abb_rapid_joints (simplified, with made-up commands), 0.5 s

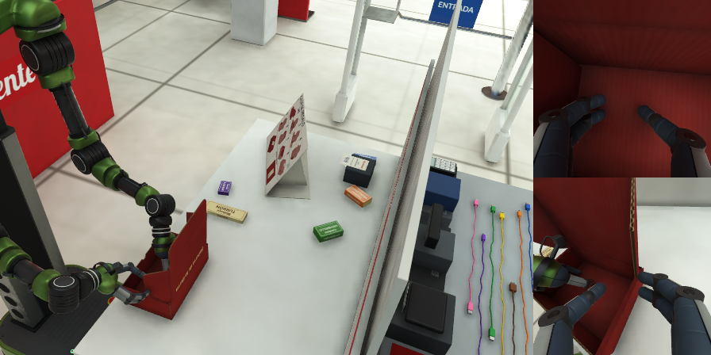R joints 10 4 93 69 -94 36, 584 -117 145, 64 51 -57, 56 -82 -11, 44, tips 0 -31 145, 12 30 146, -12 29 147. L joints -13 8 83 33 -65 90, 590 69 22, 38 9 -92, 6 -100 -7, 43, tips 0 30 145, 12 -30 146, -12 -30 147. Torso joints 686. Base. Camera 1169 -736 1261, -26 72 -65, 92 38 6
T_ROB_R: MoveAbsJ [9.6,4.1,93.5,68.7,-94.5,35.5], v10, fine, tool0;
T_ROB_R: g_MoveTo 43.6;
T_ROB_R: Set_thumb [0.0,-31.0,145.5];
T_ROB_R: Set_index [11.5,29.9,146.4];
T_ROB_R: Set_middle [-11.5,29.5,146.7];
T_ROB_L: MoveAbsJ [-13.3,8.4,82.8,32.5,-64.5,90.5], v10, fine, tool0;
T_ROB_L: g_MoveTo 43.5;
T_ROB_L: Set_thumb [0.0,30.4,145.4];
T_ROB_L: Set_index [11.5,-30.3,146.1];
T_ROB_L: Set_middle [-11.5,-30.0,146.6];
Set_torso [686.3];
Set_base [0.0,0.0,0.0];

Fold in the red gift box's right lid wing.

T_ROB_R: MoveAbsJ [3.8,8.6,83.9,78.3,-92.9,29.2], v150, fine, tool0;
T_ROB_R: g_MoveTo 43.5;
T_ROB_R: Set_thumb [0.0,-30.6,145.1];
T_ROB_R: Set_index [11.5,29.4,146.3];
T_ROB_R: Set_middle [-11.5,29.8,146.7];
T_ROB_L: MoveAbsJ [-13.3,8.7,80.7,32.7,-63.3,89.7], v20, fine, tool0;
T_ROB_L: g_MoveTo 50.0;
T_ROB_L: Set_thumb [0.0,38.2,147.3];
T_ROB_L: Set_index [11.5,-30.4,146.1];
T_ROB_L: Set_middle [-11.5,-27.9,147.3];
Set_torso [685.5];
Set_base [-0.1,-0.1,0.0];
